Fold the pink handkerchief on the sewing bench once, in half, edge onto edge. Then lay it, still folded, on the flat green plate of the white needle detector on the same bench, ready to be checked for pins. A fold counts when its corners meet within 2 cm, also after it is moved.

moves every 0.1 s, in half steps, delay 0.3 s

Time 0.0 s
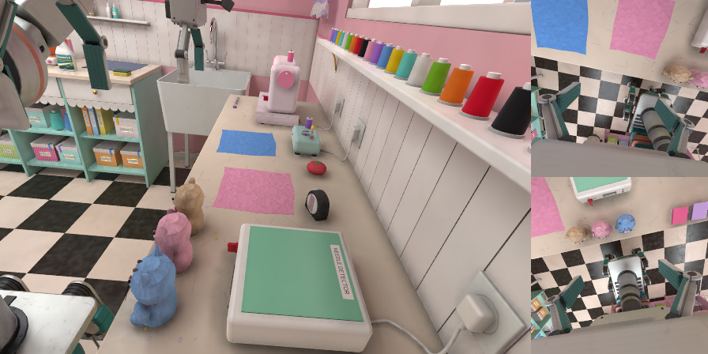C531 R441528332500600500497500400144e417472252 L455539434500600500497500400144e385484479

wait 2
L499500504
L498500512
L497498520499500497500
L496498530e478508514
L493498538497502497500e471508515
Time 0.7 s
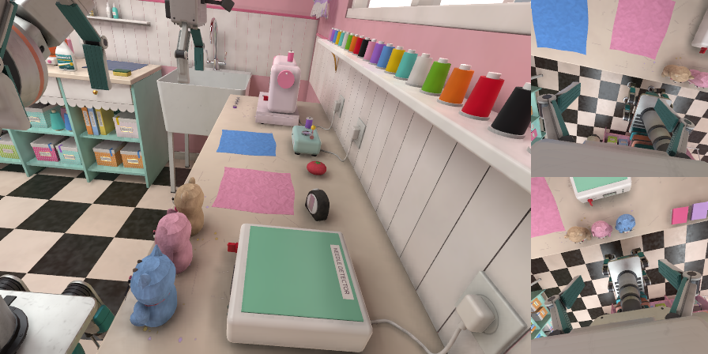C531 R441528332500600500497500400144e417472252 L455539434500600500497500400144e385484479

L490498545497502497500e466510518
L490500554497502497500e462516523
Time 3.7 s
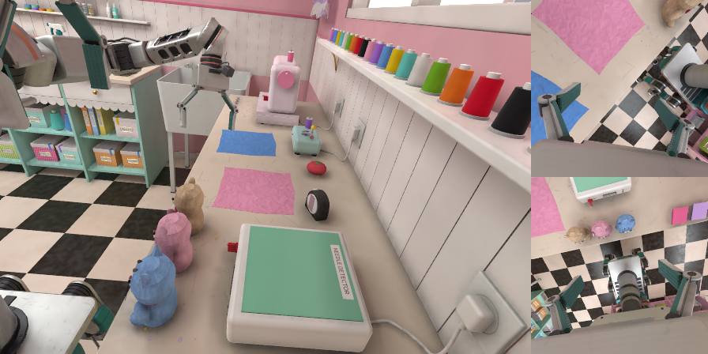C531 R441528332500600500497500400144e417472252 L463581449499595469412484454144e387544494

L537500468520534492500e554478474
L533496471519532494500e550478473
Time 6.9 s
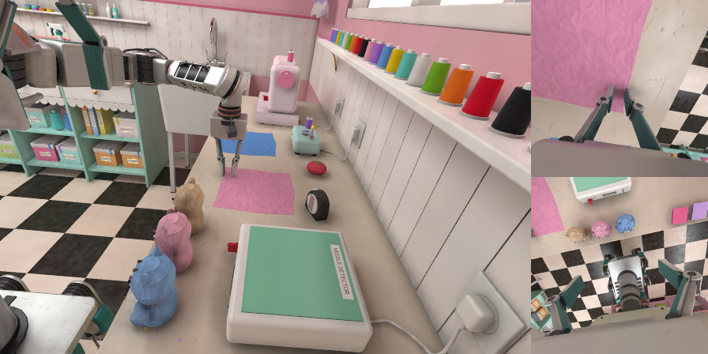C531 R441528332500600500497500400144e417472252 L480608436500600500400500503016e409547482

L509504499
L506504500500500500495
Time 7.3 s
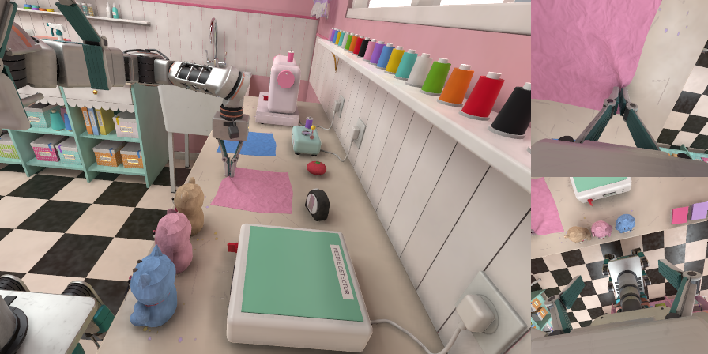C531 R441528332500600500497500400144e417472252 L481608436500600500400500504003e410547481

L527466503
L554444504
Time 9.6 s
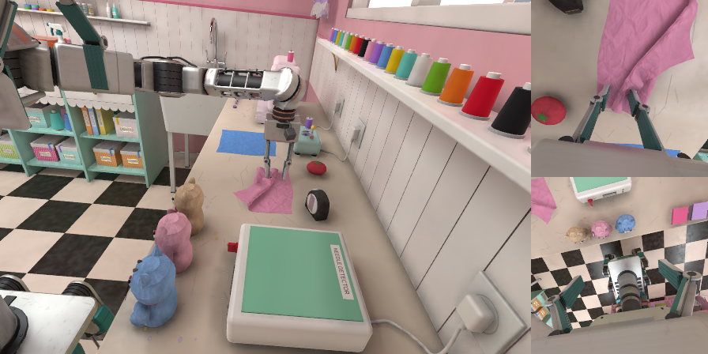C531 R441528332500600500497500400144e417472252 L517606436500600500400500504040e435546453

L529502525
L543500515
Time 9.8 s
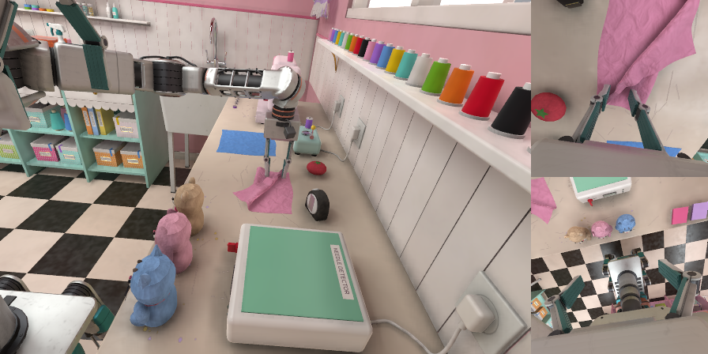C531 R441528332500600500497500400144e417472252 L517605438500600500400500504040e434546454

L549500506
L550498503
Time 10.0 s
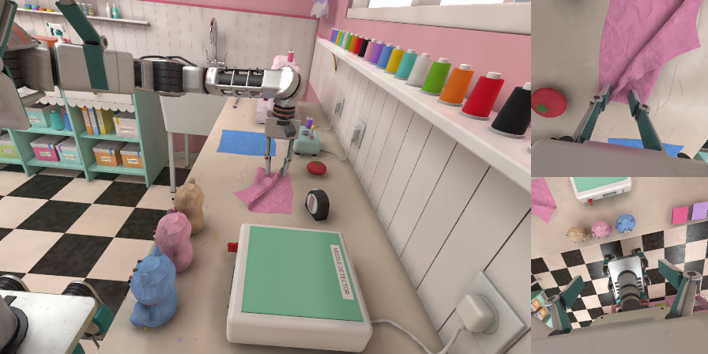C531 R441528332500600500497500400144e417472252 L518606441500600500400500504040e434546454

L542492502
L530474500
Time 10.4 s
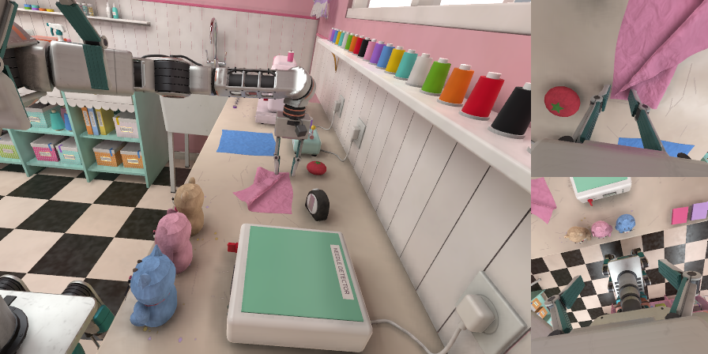C531 R441528332500600500497500400144e417472252 L526606442500600499400500504040e441543442

L486460485500504500500
L479464480500504500500
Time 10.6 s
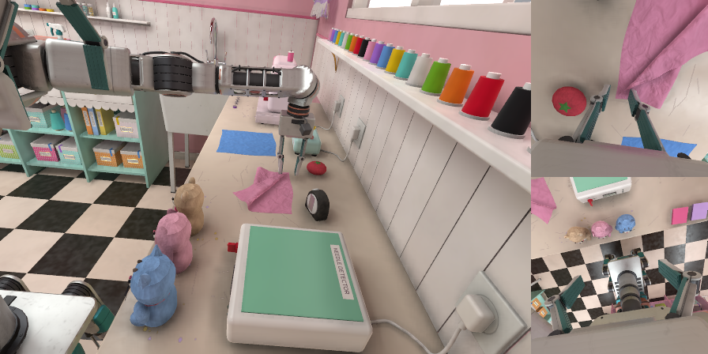C531 R441528332500600500497500400144e417472252 L528604442500600499400500504040e444540433

L471468473500504500503
L456478463500504500500
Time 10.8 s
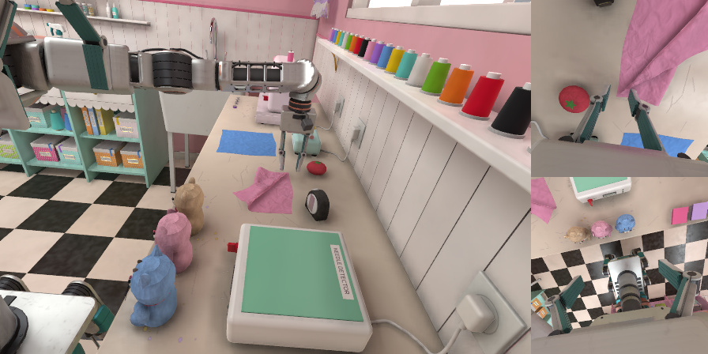C531 R441528332500600500497500400144e417472252 L528600441500600500400500504040e444538432

L437492455500506500505
L422502445499506502500
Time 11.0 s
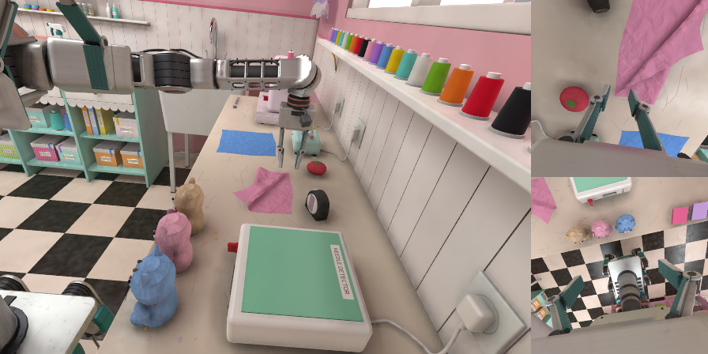C531 R441528332500600500497500400144e417472252 L526597440500600500400500506040e442539438

L411504435499508502500
L402506428499508504500
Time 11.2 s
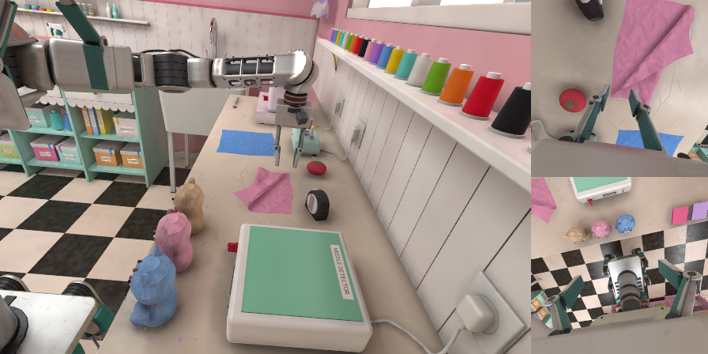C531 R441528332500600500497500400144e417472252 L523595436501600501400501507045e440540444

L397506424499508504503
L399506426497508503500
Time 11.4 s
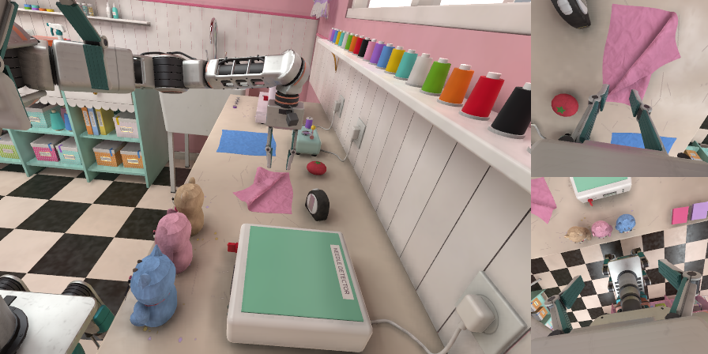C531 R441528332500600500497500400144e417472252 L516595432501600501400501509045e436543452

L404506428497508503500
L416504437497508503500
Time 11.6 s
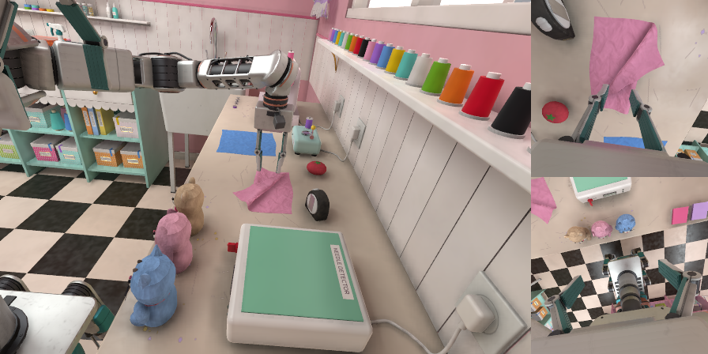C531 R441528332500600500497500400144e417472252 L508595426501600501401501511048e432545458

L433504449499506504500
L454504467
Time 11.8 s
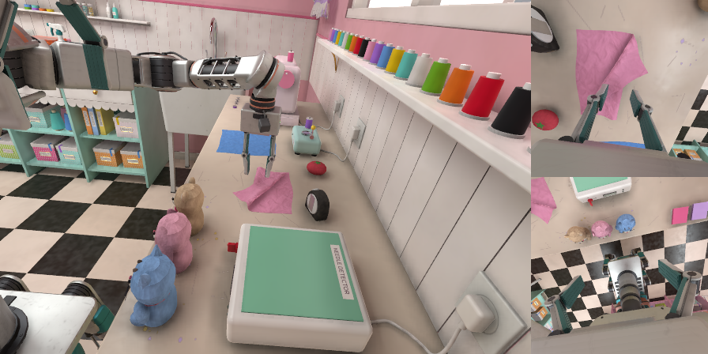C531 R441528332500600500497500400144e417472252 L500596420501600501401501513048e429545462

L477502481
hold
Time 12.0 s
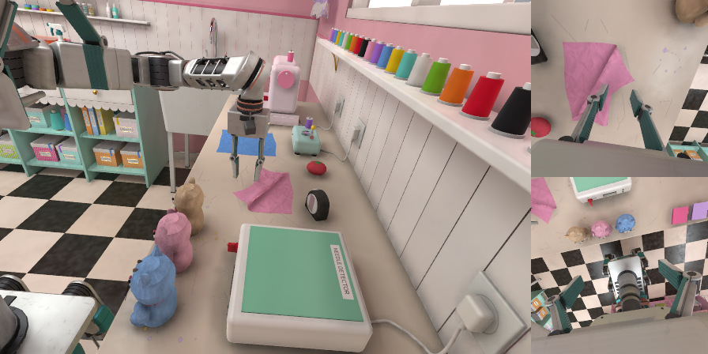C531 R441528332500600500497500400144e417472252 L493596415501600500401501516048e427545465

hold
hold
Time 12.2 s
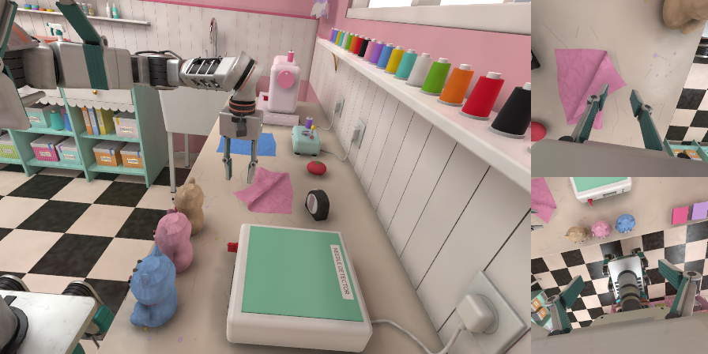C531 R441528332500600500497500400144e417472252 L489596412501600501401501516048e426545466

L500504500500500500473
L500516500
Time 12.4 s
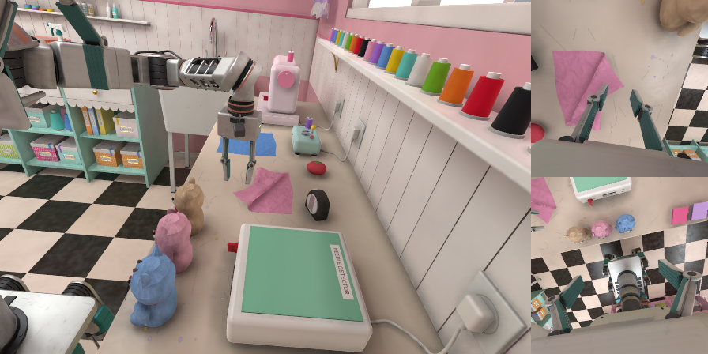C531 R441528332500600500497500400144e417472252 L489596412500600500401500516048e426545466

L500530500
L500544500
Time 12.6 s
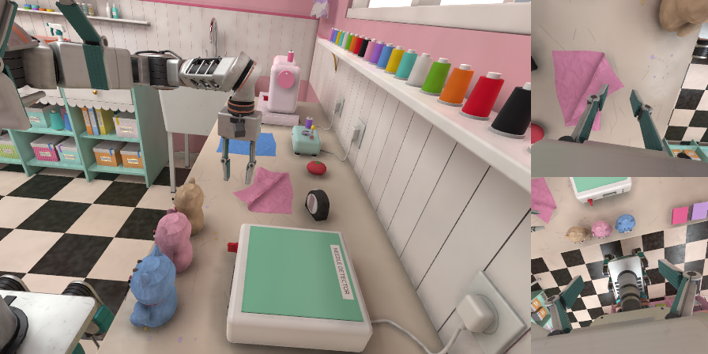C531 R441528332500600500497500400144e417472252 L489596412500600500401500516048e426545466

L502550501
L501552503500502500500
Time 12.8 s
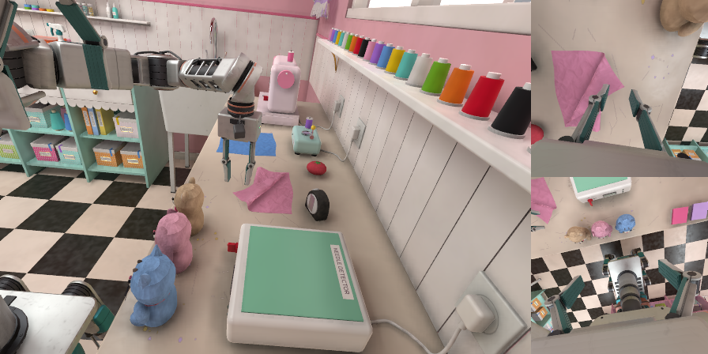C531 R441528332500600500497500400144e417472252 L489598412500600500401500516035e426545466

L499546502
L500532500
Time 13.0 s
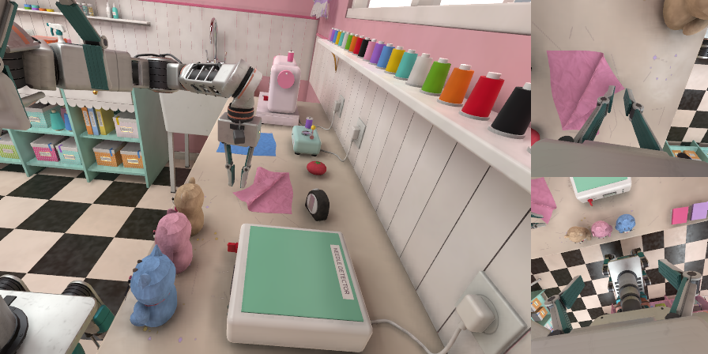C531 R441528332500600500497500400144e417472252 L489601412500600500401500516021e426547466

hold
hold
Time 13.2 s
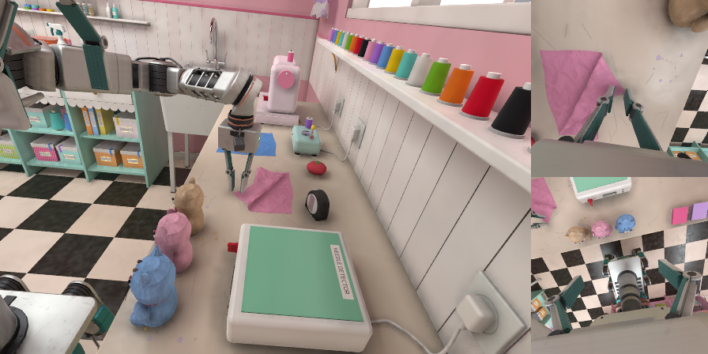C531 R441528332500600500497500400144e417472252 L489606412500600500401500517021e425550466

hold
hold
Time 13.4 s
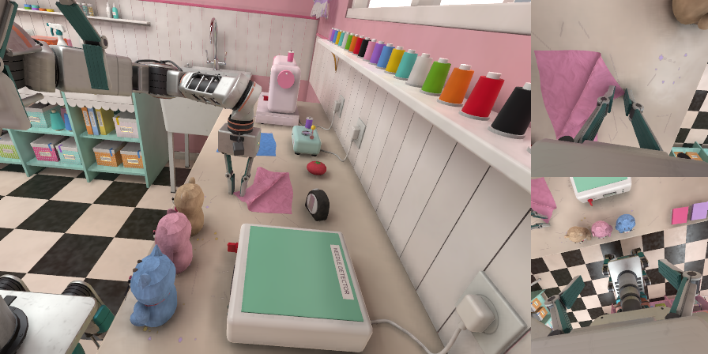C531 R441528332500600500497500400144e417472252 L489608412500600500401500517021e425551466

L500508500499500502490
L504508499499500502490
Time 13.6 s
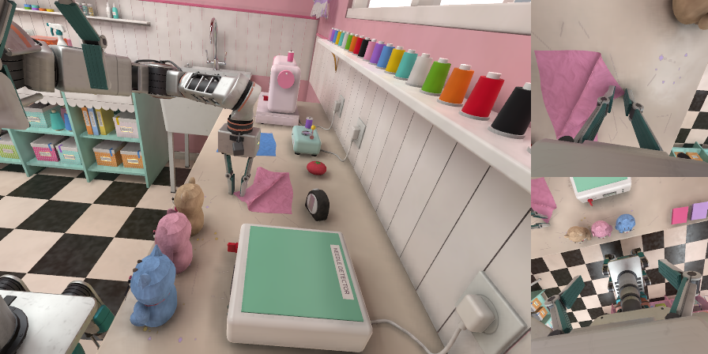C531 R441528332500600500497500400144e417472252 L489608412500600500401500517021e425552466

L507508498499500502490
L509506499500500500493
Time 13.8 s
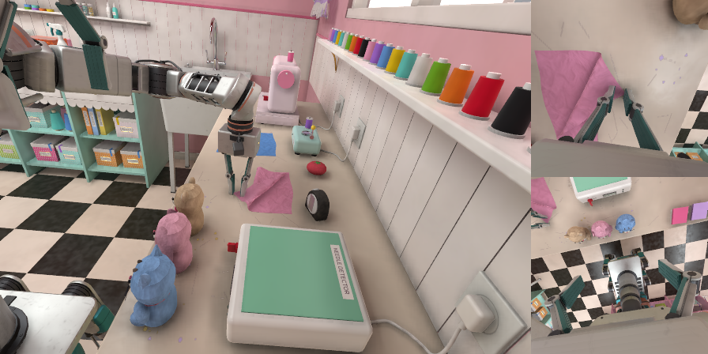C531 R441528332500600500497500400144e417472252 L489608412500600500401500517021e425552466

L507506498500500500495
L507504498
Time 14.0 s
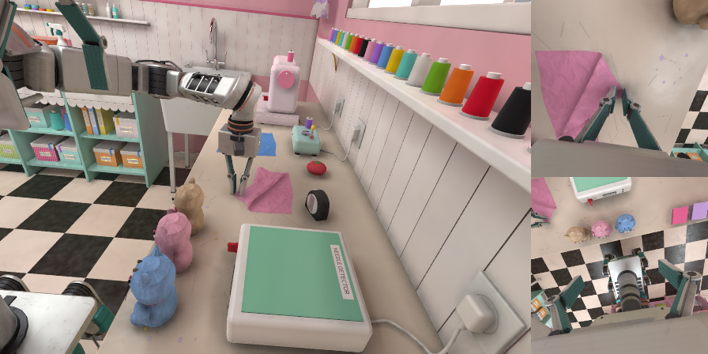C531 R441528332500600500497500400144e417472252 L489608412500600500401500517011e425552466

hold
L504498499
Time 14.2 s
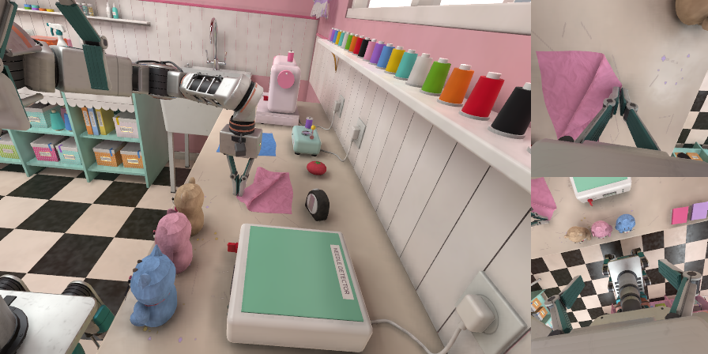C531 R441528332500600500497500400144e417472252 L490608412500600500401500517002e425552465

L511482498500506500500
L524460492501512498500
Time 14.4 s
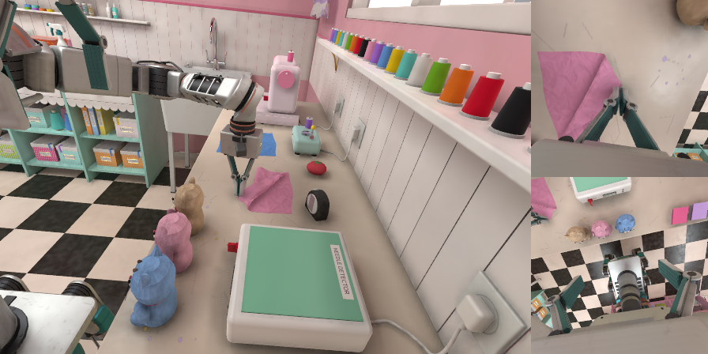C531 R441528332500600500497500400144e417472252 L490608412500600500401500517002e426552465

L546438482501524496500
L565426472501536496500
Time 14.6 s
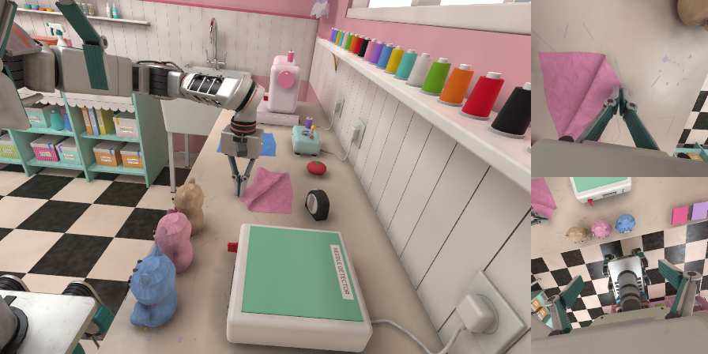C531 R441528332500600500497500400144e417472252 L491608411500600500402500517002e426552465

L580440466501544496500
L587460465502548494500
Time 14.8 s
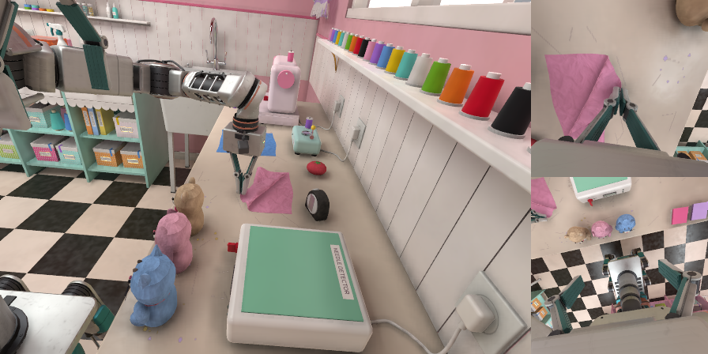C531 R441528332500600500497500400144e417472252 L493605411501600500402501521002e427551464

L591486464502550494500
L591506464503550492500
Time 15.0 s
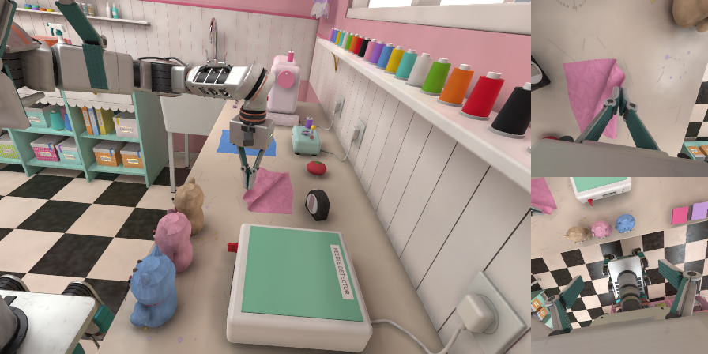C531 R441528332500600500497500400144e417472252 L498598408502600500405501531002e430548460

L588530465503548492500
L580548466503544492500
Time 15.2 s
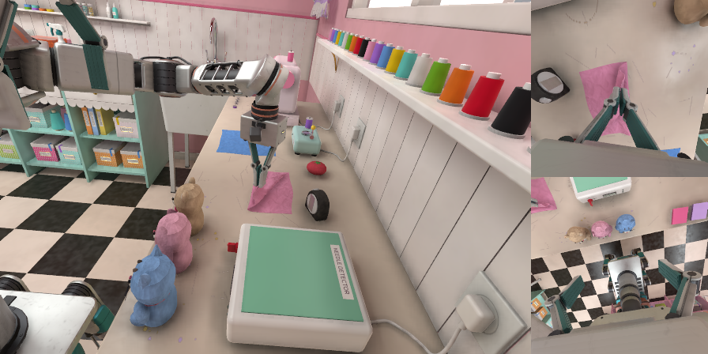C531 R441528332500600500497500400144e417472252 L506595405502600500410502544002e435547454

L564558474502536494500
L549556481500528494500
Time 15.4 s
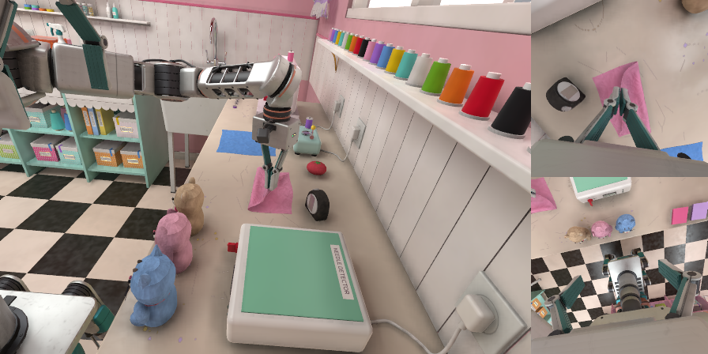C531 R441528332500600500497500400144e417472252 L513596402504600500418503556002e439547446

L529540489
hold
